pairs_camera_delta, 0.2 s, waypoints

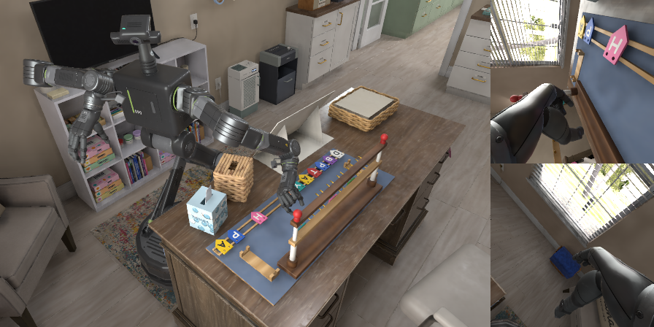R -504 -45 1178, 1 78 62, -43 57 -70, 96, tips 15 -12 123, 21 106 124, 4 106 125, -13 107 122, -28 104 102. L 190 163 1313, 53 85 6, 68 -46 57, 30, tips 15 -16 124, 15 -78 125, 6 -43 74, -10 -41 65, -21 -39 59. Base. Camera 1838, -1 -78 -62

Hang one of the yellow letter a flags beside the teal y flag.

R: position x=-1 y=+0 z=+0 rotation rx=-0.2 ry=+0.1 rz=-0.1 | L: position x=+18 y=-27 z=+55 rotation rx=+8.1 ry=-5.5 rz=+7.0 grip=+1 thumb thumb_x=-1 thumb_y=-1 thumb_z=+0 index index_x=+0 index_y=+1 index_z=+0 middle middle_x=+0 middle_y=+0 middle_z=+0 ring ring_x=+0 ring_y=+0 ring_z=+1 little little_x=+0 little_y=+0 little_z=+0 | base forward=+0 left=+0 turn_left=+0.0
